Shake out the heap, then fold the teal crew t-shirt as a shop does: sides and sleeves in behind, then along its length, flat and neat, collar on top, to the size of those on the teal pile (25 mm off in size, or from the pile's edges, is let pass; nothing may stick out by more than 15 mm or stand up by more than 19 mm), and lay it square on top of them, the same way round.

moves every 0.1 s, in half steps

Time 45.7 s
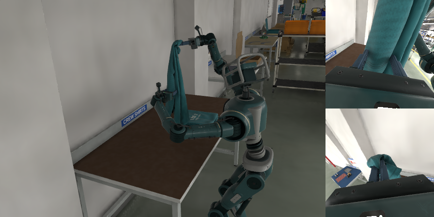C521 R519570700402509485485508599004e601622748 L509646699545500589589500455062e513669584

hold
hold
hold
hold
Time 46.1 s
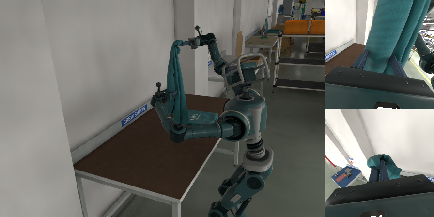C521 R519570700402509485485508599004e601622748 L508646699545500589589500455062e513669584

hold
hold
hold
hold
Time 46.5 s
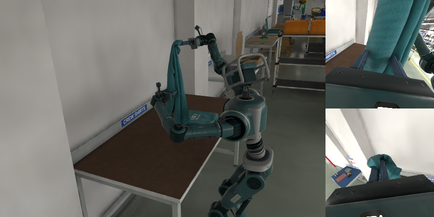C521 R519570700402509485485508599004e601622748 L508646699545500589589500455062e513669584

hold
hold
hold
hold
hold
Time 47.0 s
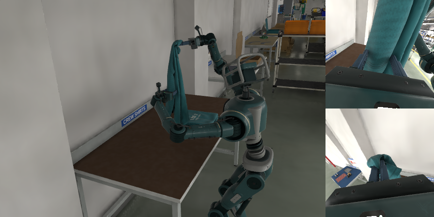C521 R519570700402509485485508599004e601622748 L508646699545500589589500455062e513669584

hold
hold
hold
L500500500500500500488
L501500503
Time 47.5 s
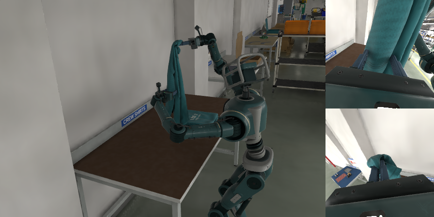C521 R519570700402509485485508599004e601622748 L508646699545500589589500455062e513669584

L501500503500500500490
L501500503500500500490
L499500502500500500490
L501500504500500500490
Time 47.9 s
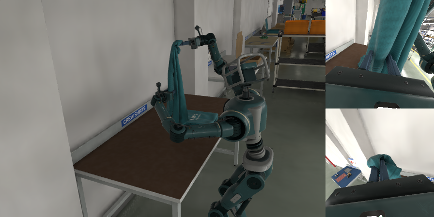C521 R519570700402509485485508599004e601622748 L509646700545500589589500455039e513669585

L501500504500500500490
L501500503500498500490
L499498502500498500490
L499498502500500500490
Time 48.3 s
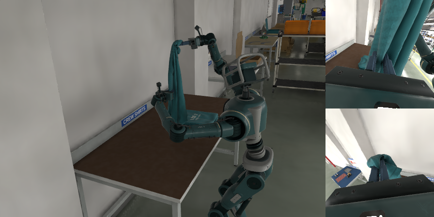C521 R519570700402509485485508599004e601622748 L509646700544500590590500456019e513669585

L501500503500502500491
L501500503500500500495
L500500500500500500495
hold
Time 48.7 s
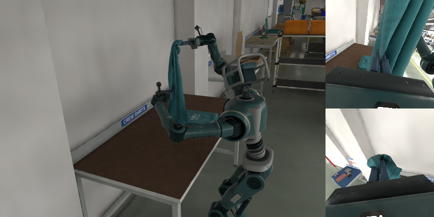C521 R519570700402509485485508599004e601622748 L509646701544500590590500456005e512669586

hold
hold
L500500500500500500490
hold
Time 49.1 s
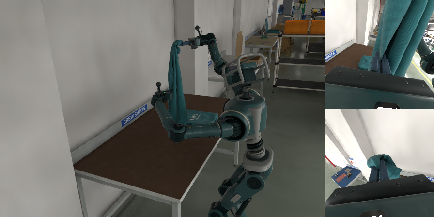C521 R519570700402509485485508599004e601622748 L509646701545500589589500455004e512669586

hold
hold
hold
hold
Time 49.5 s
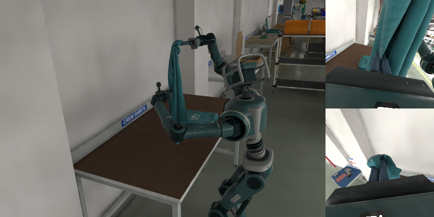C521 R519570700402509485485508599004e601622748 L509646701545500589589500455004e512669586

hold
hold
hold
hold
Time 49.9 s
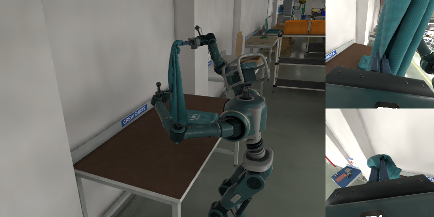C521 R519570700402509485485508599004e601622748 L509646701545500589589500455004e512669586

hold
hold
hold
hold
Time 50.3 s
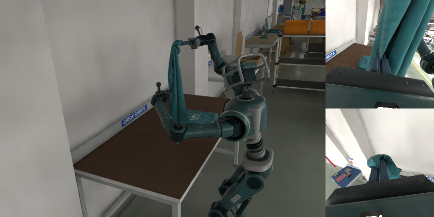C521 R519570700402509485485508599004e601622748 L509646701545500589589500455004e512669586

hold
hold
hold
hold
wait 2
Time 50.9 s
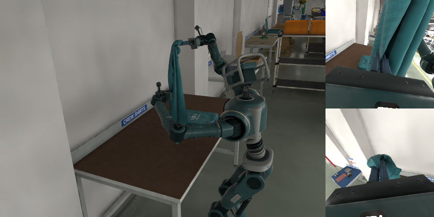C521 R519570700402509485485508599004e601622748 L509646701545500589589500455004e512669586

hold
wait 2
R511506512503494497500 L502484482494496505500e503472482
R520512523507488492500 L501468463487494507500e509452465
R526512531507486490500 L502458454483494507500
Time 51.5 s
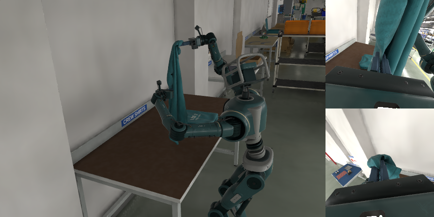C521 R521571702403512481482507598004e602623750 L509643697543505590590500457004e513664582

R525512529507484490500 L501462456483494507500
R522516530507484490500 L497462455485494508500
R523516528507486490500 L500460454486494506500
R524514531507486490500 L500458454484494505500
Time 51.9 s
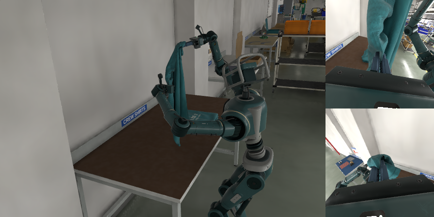C521 R526574708406521471471503596004e604626754 L509634687538517591592500461004e517655575

R524512531509486490500 L500460454483494507500
R524514531507486490500 L499462456483494507500
R523514528508486488500 L501460456485494508500
R523518522508484488500 L505456464486494504500
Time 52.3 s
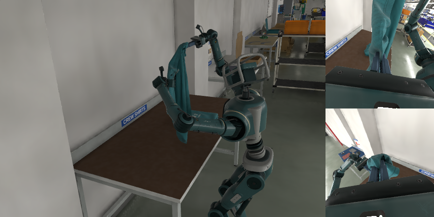C521 R531577715412530463461501592004e606628756 L509626678533530589594500465004e520647571

R524522518507482490500 L507452471489492503500
R524524518507482492500 L510452476489492503500e520458496
R522524517507482492500 L509452478489492503500
R522524515507482490500 L510450476489492503500
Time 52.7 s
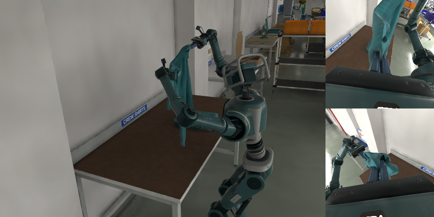C521 R536582718420538454450499586004e606630758 L511616672527539588596499471004e524639570

R522524515507482490500 L508450475489490503500
R522524515507482490500 L510450476489490503500
R524524518507482490500 L510450476489490503500
R524524518507482490500 L508450475489492503500
